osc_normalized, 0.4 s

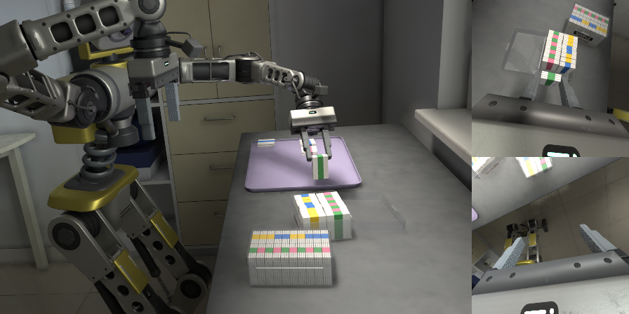R 316 -342 309, 0 0 -100, 0 -100 0, 110. L 567 -14 131, 21 -67 -71, -96 -29 -1, 37. Base. Camera 664 -1103 518, -26 91 -33, 97 24 -8

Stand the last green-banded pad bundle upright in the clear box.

[0.000, 0.000, 0.000, 0.000, 0.000, 0.000, -1.00, 0.052, -0.171, -0.045, 0.000, 0.000, 0.000, 0.34, 0.000, 0.000, 0.000]
